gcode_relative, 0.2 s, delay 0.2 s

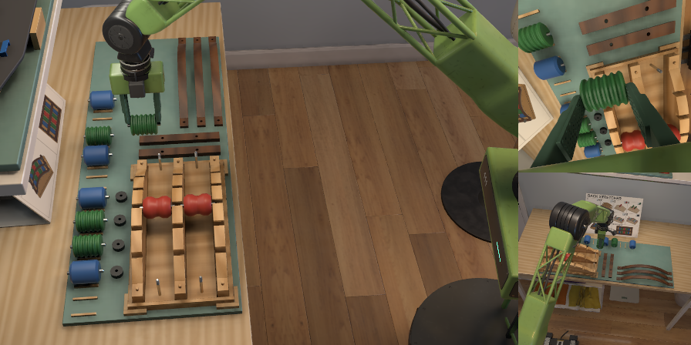R 956 -104 952, -1 5 -100, -98 -18 0, 57. Base. Camera 605 1011 2001, 5 -68 -73, -100 -9 1

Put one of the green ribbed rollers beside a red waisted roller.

G91 G1 X-34.0 Y30.8 Z0.0 A0.7 B0.3 C0.0 S47.0
